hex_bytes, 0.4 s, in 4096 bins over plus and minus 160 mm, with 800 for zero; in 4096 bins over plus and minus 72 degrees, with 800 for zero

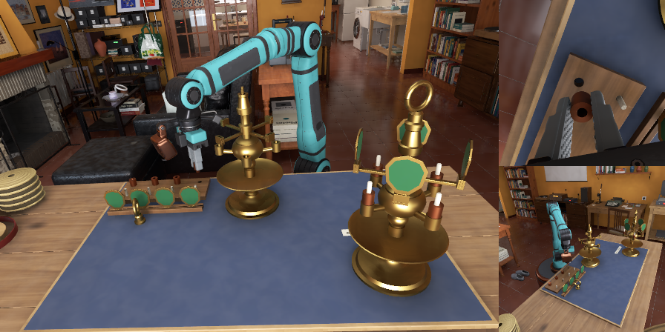R -198 463 896, 0 100 0, 57 0 -82, 20. Base. Camera 1405, -4 47 88, 100 8 0

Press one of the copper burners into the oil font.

7B4AF1397801815778FFF800800800
